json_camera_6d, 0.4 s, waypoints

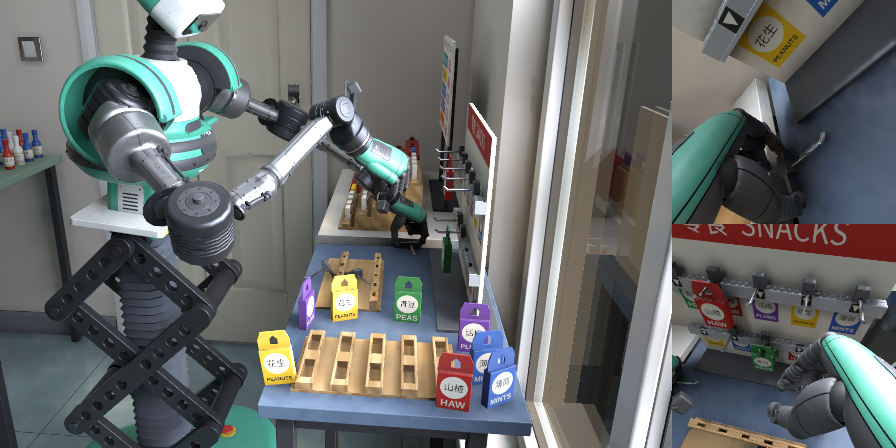R 103 -72 1231, 3 60 80, 98 15 -15, 5, tips 15 33 125, 16 61 126, 7 44 74, -10 40 66, -22 39 59. L 186 49 1580, -2 82 57, -100 2 -5, 26, tips 15 -18 124, 15 -74 125, 6 -44 74, -10 -40 66, -21 -39 59. Base. Camera 583, 0 -94 -33
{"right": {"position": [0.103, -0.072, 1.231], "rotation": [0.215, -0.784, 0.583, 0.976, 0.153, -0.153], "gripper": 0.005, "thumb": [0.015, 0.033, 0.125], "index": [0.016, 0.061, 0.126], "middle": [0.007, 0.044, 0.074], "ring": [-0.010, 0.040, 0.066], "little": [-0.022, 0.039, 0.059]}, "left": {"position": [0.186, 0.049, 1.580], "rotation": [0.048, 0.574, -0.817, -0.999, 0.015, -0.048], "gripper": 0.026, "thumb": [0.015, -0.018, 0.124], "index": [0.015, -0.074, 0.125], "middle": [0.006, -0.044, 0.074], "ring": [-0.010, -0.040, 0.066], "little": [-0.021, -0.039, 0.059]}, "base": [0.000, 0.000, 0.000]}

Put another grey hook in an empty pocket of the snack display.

{"right": {"position": [0.103, -0.072, 1.231], "rotation": [0.215, -0.784, 0.583, 0.976, 0.153, -0.153], "gripper": 0.005, "thumb": [0.015, 0.033, 0.125], "index": [0.015, 0.062, 0.126], "middle": [0.006, 0.044, 0.074], "ring": [-0.010, 0.040, 0.065], "little": [-0.021, 0.039, 0.059]}, "left": {"position": [0.186, 0.046, 1.580], "rotation": [0.048, 0.574, -0.817, -0.999, 0.015, -0.048], "gripper": 0.010, "thumb": [0.016, -0.030, 0.122], "index": [0.016, -0.062, 0.123], "middle": [0.007, -0.044, 0.069], "ring": [-0.010, -0.040, 0.061], "little": [-0.020, -0.039, 0.056]}, "base": [0.000, 0.000, 0.000]}
